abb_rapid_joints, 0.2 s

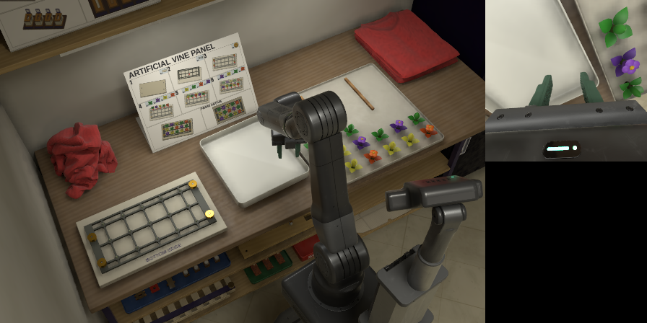R joints 8 29 96 0 55 22, 477 -128 80, 0 0 -100, -50 -87 0, 45. Torso joints 411. Base. Camera -438 561 1520, 53 -30 -79, -55 -84 -5
MoveAbsJ [8.5,29.0,96.1,0.1,54.9,21.5], vmax, fine, tool0;
g_MoveTo 45.2;
Set_torso [411.3];
Set_base [0.0,0.0,0.0];

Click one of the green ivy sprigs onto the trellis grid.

MoveAbsJ [14.0,31.0,92.7,-0.1,56.3,6.0], vmax, fine, tool0;
